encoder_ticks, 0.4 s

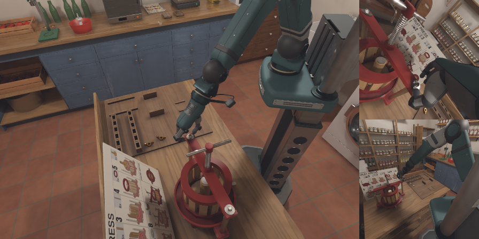R joints -50 25 111 5 -1, 417 443 232, 3 1 -100, 63 77 3, 22, tips 16 21 106, 16 73 108, 6 43 74. Torso joints 753. Base. Camera 330 877 774, 18 -68 -71, -98 -21 -5
1483,2334,3312,2108,2034,22,16,21,106,16,73,108,6,43,74,753,0,0,2048

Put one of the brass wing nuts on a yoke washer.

1484,2312,3304,2139,2033,22,16,21,106,17,73,108,6,43,74,753,0,0,2048
